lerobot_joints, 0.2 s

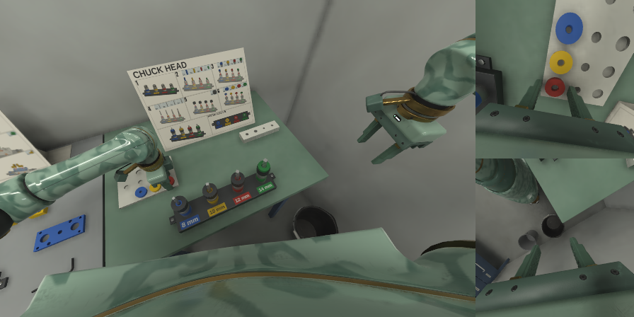R joints 71 88 -60 131 -126 117 95, 321 -378 216, 0 0 -100, 100 -1 0, 58. L joints 53 46 -70 113 95 -110 -157, 395 209 26, 0 0 -100, 96 29 0, 51. Torso joints 379. Base. Camera 122 -9 542, 54 -7 -84, -12 -99 0
{"right_j1.pos": 70.6, "right_j2.pos": 88.0, "right_j3.pos": -59.6, "right_j4.pos": 131.2, "right_j5.pos": -125.7, "right_j6.pos": 116.6, "right_j7.pos": 94.9, "right_grip.pos": 53, "left_j1.pos": 53.0, "left_j2.pos": 46.4, "left_j3.pos": -69.5, "left_j4.pos": 113.0, "left_j5.pos": 94.9, "left_j6.pos": -109.6, "left_j7.pos": -156.7, "left_grip.pos": 46, "t1.pos": 378.8, "forward.pos": 0.0, "left.pos": 0.0, "turn_left.pos": 0.0}

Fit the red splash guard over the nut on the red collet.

{"right_j1.pos": 70.6, "right_j2.pos": 88.0, "right_j3.pos": -59.6, "right_j4.pos": 131.2, "right_j5.pos": -125.7, "right_j6.pos": 116.6, "right_j7.pos": 94.9, "right_grip.pos": 53, "left_j1.pos": 52.7, "left_j2.pos": 46.5, "left_j3.pos": -69.5, "left_j4.pos": 112.9, "left_j5.pos": 94.4, "left_j6.pos": -109.2, "left_j7.pos": -157.0, "left_grip.pos": 46, "t1.pos": 378.8, "forward.pos": 0.0, "left.pos": 0.2, "turn_left.pos": 0.0}
